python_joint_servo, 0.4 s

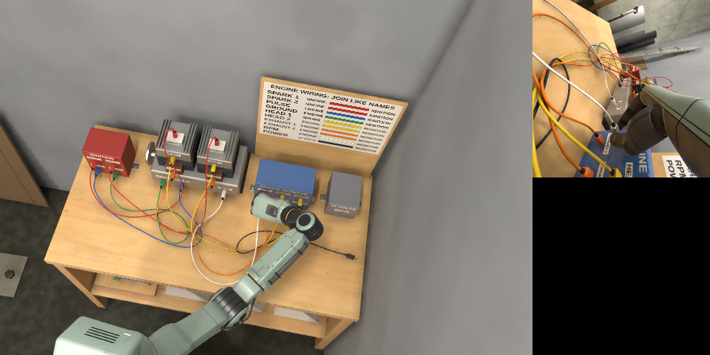R joints 27 39 65 60 -98 -124, 735 -116 103, 59 23 -78, -15 97 17, 2, tips 23 39 148, 22 67 150, 8 55 75, -13 52 66. Torso joints 588. Base. Camera 36 -247 1746, 43 8 -90, 30 -95 6
arm.servo_j([0.479, 0.676, 1.131, 1.043, -1.711, -2.170])
arm.gripper.move(0.002)
arm.move_thumb(0.023, 0.039, 0.148)
arm.move_index(0.022, 0.067, 0.150)
arm.move_middle(0.008, 0.055, 0.075)
arm.move_ring(-0.013, 0.052, 0.066)
torso.move(0.588)
base.move(0.000, 0.000, 0.000)

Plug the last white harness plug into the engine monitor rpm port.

arm.servo_j([0.481, 0.728, 1.027, 1.068, -1.732, -2.287])
arm.gripper.move(0.000)
arm.move_thumb(0.024, 0.055, 0.143)
arm.move_index(0.024, 0.050, 0.144)
arm.move_middle(0.008, 0.054, 0.075)
arm.move_ring(-0.013, 0.052, 0.067)
